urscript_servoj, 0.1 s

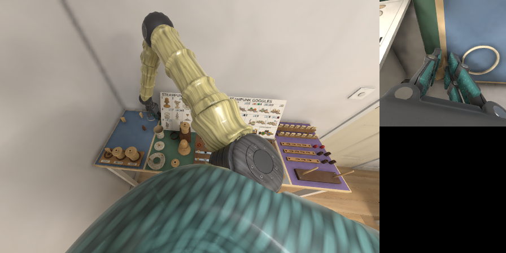R joints 111 22 5 87 -55 -32 -72, 761 -452 46, -4 -22 -97, 98 20 -8, 17. Torso joints 808. Base. Camera 98 -59 848, 38 -47 -79, -78 -63 0
servoj([1.9307, 0.3924, 0.0925, 1.5218, -0.9593, -0.5573, -1.2511])
rq_move(216)
set_torso([0.808])
set_base([0.000, 0.000, 0.0000])

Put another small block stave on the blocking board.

servoj([1.9710, 0.3812, 0.0952, 1.5611, -0.9775, -0.5630, -1.2295])
rq_move(230)
set_torso([0.809])
set_base([0.000, 0.000, 0.0003])
